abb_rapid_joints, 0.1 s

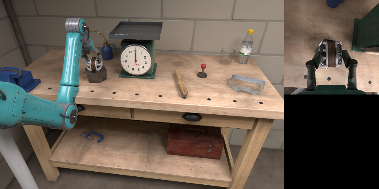R joints -45 37 105 -1 -110 -13, 802 492 135, 39 35 -85, 81 -57 14, 61. Camera 402 -498 572, 49 67 -55, 80 -60 -1
MoveAbsJ [-44.9,37.2,104.6,-1.5,-110.0,-13.2], vmax, fine, tool0;
g_MoveTo 61.3;

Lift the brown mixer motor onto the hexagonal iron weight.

MoveAbsJ [-44.7,36.7,108.0,-0.7,-110.6,-13.4], vmax, fine, tool0;
g_MoveTo 80.3;
